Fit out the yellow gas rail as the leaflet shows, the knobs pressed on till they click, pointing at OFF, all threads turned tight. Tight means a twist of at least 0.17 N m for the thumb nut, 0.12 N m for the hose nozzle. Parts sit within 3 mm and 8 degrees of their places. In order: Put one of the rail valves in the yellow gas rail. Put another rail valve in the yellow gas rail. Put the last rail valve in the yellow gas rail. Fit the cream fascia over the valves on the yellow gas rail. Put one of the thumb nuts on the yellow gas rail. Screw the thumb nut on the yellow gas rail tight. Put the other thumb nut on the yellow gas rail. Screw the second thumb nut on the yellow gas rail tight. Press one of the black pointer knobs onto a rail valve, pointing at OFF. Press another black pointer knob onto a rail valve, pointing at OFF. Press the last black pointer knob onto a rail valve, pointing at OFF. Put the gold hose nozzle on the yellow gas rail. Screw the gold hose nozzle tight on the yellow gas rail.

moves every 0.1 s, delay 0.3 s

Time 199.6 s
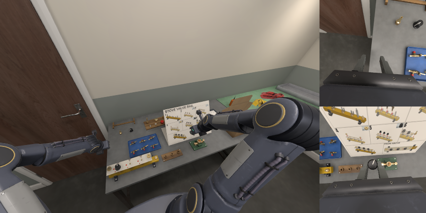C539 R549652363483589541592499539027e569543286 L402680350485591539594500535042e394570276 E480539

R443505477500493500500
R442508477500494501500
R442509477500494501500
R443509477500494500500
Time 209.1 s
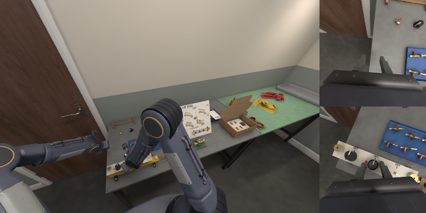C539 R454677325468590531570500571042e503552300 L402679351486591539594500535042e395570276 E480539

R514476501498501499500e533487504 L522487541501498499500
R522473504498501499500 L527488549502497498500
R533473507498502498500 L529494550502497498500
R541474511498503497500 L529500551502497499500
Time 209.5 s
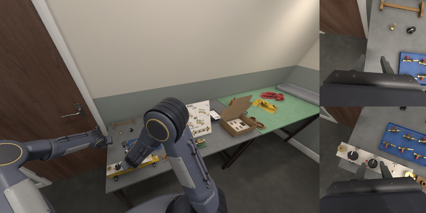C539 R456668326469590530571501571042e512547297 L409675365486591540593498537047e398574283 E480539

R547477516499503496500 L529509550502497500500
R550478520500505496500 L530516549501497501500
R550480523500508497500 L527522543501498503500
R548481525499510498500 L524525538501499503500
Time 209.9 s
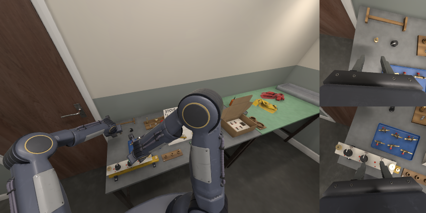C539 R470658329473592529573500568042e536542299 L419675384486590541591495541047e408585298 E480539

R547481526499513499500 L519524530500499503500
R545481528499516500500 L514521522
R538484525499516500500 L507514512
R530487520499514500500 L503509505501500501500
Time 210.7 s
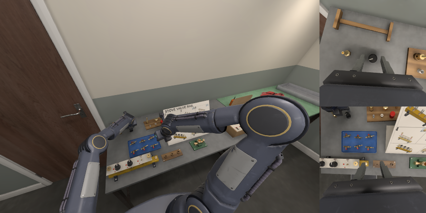C539 R506643350486593533592500539042e560541288 L434691408481590540590500544047e428610313 E480539

L499499499
hold
hold
hold
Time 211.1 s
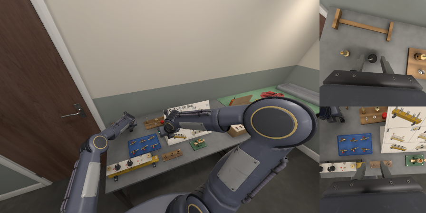C539 R509642352488593533594500535042e561541287 L433691408480589540590500544047e428610313 E480539

R498499498
hold
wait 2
L500502499
L501506499
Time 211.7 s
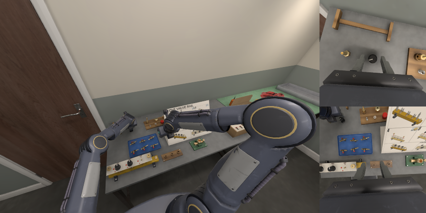C539 R509642352488593534594500535042e560541287 L433691408480589540590500544047e428610313 E480539

L501512498
L501515498
L501513498
L501508498e500511502
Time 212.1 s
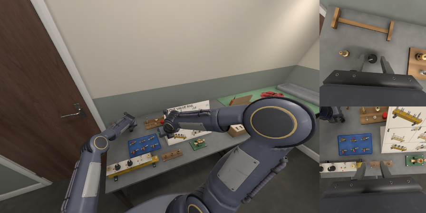C539 R509642352488593534594500535042e560541287 L434694408480589540590500544047e429612313 E480539

L500504498
hold
L499498499500500500500
L500499499500500500460
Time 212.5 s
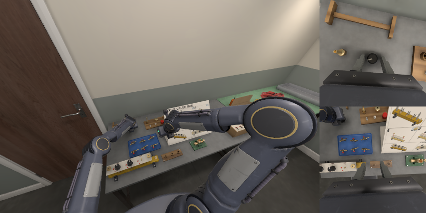C539 R509642352488593533594500535042e561541287 L434698407480589540590500544047e429615313 E480539

L500499499500500500460
L500499499500500500460
L500499499500500500460
L500499499500500500472
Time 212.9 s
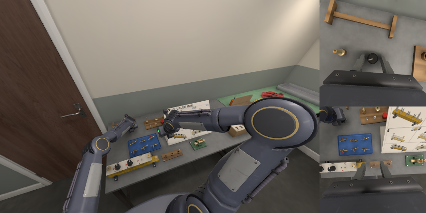C539 R509641352488593534594500535042e561541287 L434698408480589540590500544042e429615313 E480539

hold
hold
L500499498
hold
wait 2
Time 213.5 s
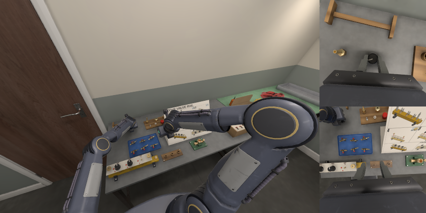C539 R509642352488593534594500535042e561541287 L434698408480590540590500544027e429615313 E480539

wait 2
L500495499
L500491499
L501486497500501500500
L503481494500503500500
L507475488500509500500
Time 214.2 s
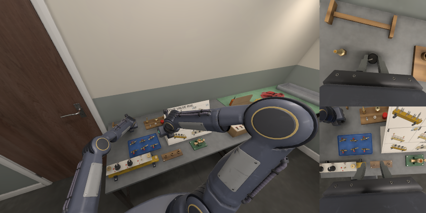C539 R509642352488593534594500535042e561541287 L434696408480589540590500544027e429614313 E480539

L511472480500515499500
L517470470500522499500
L523472462500527500500e467463478
L526474456500532500500e466467475
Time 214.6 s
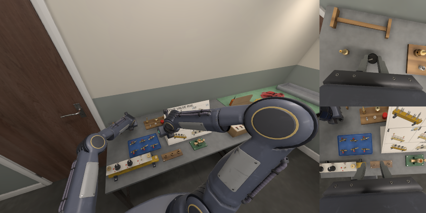C539 R509642352488593533594500535042e561541287 L436688404484589542594500535027e423601310 E480539

R499500499 L527477452499535500500e467474474
L527482450499535500500e467484474
L526485449500535500500
L525489448500536499500
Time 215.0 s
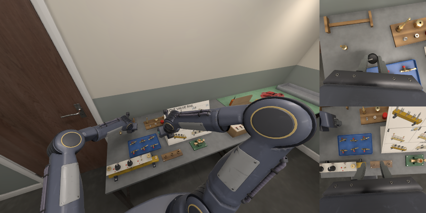C539 R509642352488593533594500535042e560541288 L448676385505589544599500487027e409587299 E480539

L523492448499536499500
L522493449499536500500
L520492452500536500500e475515486
L518492456500536499500e478520490
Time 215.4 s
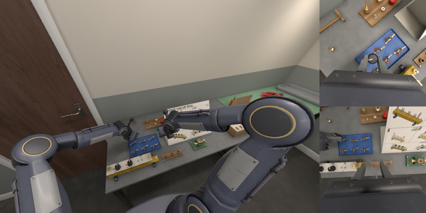C539 R509642352488593533594500535042e560541288 L458671364527590536580500440027e397584289 E480539

L517493458499536499500e482520493
L515494462499533500500e489518498
L512496467500530500500
L509499474500524500500
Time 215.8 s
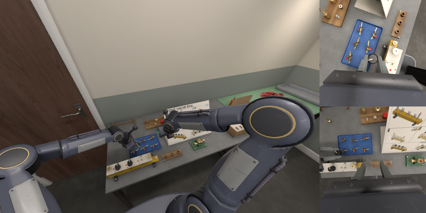C539 R509642352488593534594500535042e560541288 L465668346540590520544500410027e388590284 E480539

L507502480500518500500
L504504487500511500500
L502504494500505500500
L501503498
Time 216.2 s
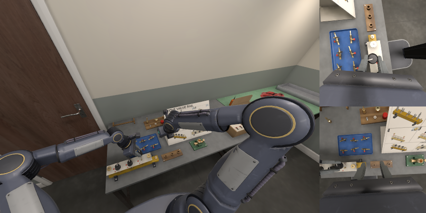C539 R509642352488593534594500535042e560541288 L470667334544590502505500400027e386595284 E480539

L500501499
hold
L500499499500500500500
hold
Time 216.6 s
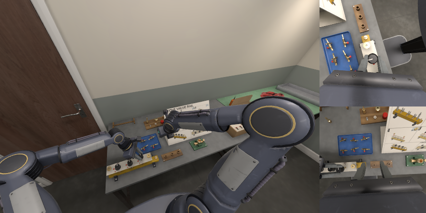C539 R509642352488593534594500535042e560541288 L471669331544590499497500400027e386596285 E480539

L501501499
L501502499
L500504499
L500504500
L501505500
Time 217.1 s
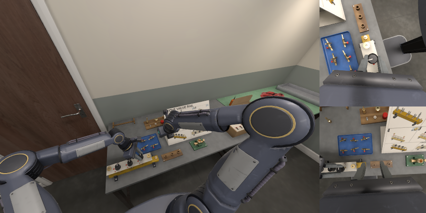C539 R509642352488593534594500535042e560541288 L471670331544590499497500400027e386596285 E480539

L501505499
L501505499
L501504499
L500504499
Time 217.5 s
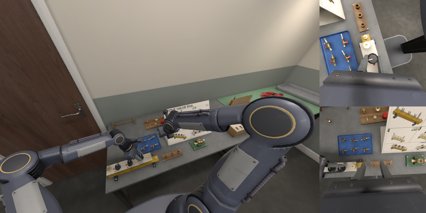C539 R509642352488593534594500535042e560541288 L471672332544590499497500400027e386597286 E480539

L500504499
L500505499
L500505500
L500505500
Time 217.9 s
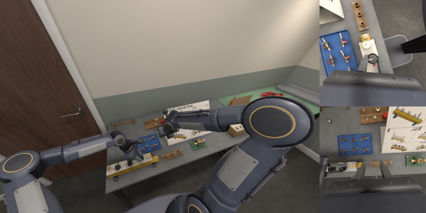C539 R509642352488593534594500535042e560541288 L471674331544590499497500400027e386598286 E480539

L501504499
L501504498
L500503499
L500502499
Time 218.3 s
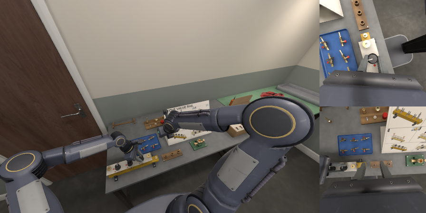C539 R509642352488593534594500535042e560541288 L471676332544590499497500400027e386600287 E480539

hold
L500501499500500500500
hold
hold
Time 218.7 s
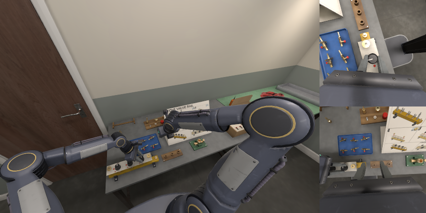C539 R509642352488593534594500535042e560541288 L471677332545589499497500400027e386600287 E480539

L500502499
L500504499e499506501
L499506499
L499508499
L500509499
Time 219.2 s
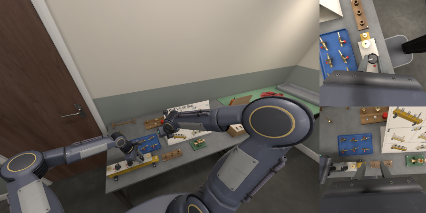C539 R509642352488593534594500535042e560541288 L471677332545589499497500400027e386601287 E480539

L500510500
L499512500
L499514499
L499515499
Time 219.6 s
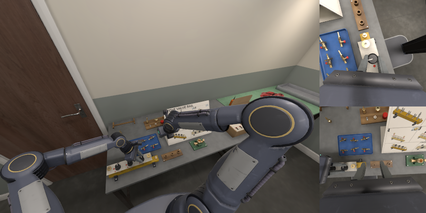C539 R509642353488593534594500535042e560541289 L471677332546589498497500400027e385602288 E480539

L499517499
L499518499
L500500500500500500500
L500500500500500501500
hold
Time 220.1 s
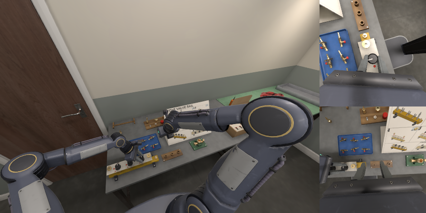C539 R509642353488593534594500535042e560541289 L471678333546589499497500400027e385602288 E480539

L501500499
hold
hold
L500499499500500501500
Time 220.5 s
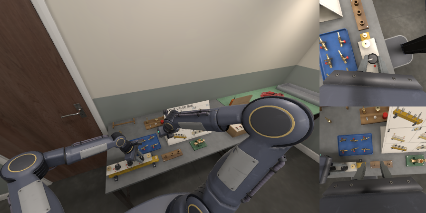C539 R509642352488593534594500535042e560541288 L471677332545589498497500400027e386601287 E480539

L500498499
L500497499
hold
hold
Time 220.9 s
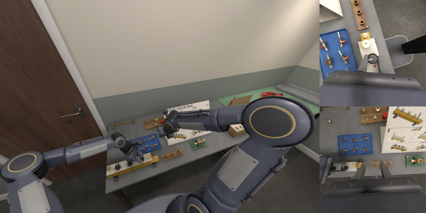C539 R509642352488593534594500535042e560541288 L471677332545589498497500400027e386601287 E480539

hold
R500500499
hold
hold
hold
L500499499
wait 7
L500499499500500500515
hold
hold
hold
hold
